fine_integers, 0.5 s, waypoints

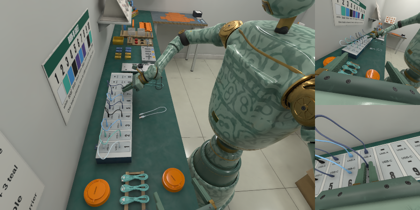R 554 -351 85, 82 -4 -58, -5 -100 0, 9. L 408 312 227, 22 -95 -21, -97 -23 -1, 110. Base. Camera 532 495 717, -17 -73 -66, -99 15 9
55379,-35101,8477,27684,-644,14361,897,40828,31205,22727,15411,-12333,12606,11000,0,0,0

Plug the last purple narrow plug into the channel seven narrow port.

55324,-35050,7494,27572,-659,14599,36,40814,31153,22712,15365,-12355,12615,11000,13,-7,-6
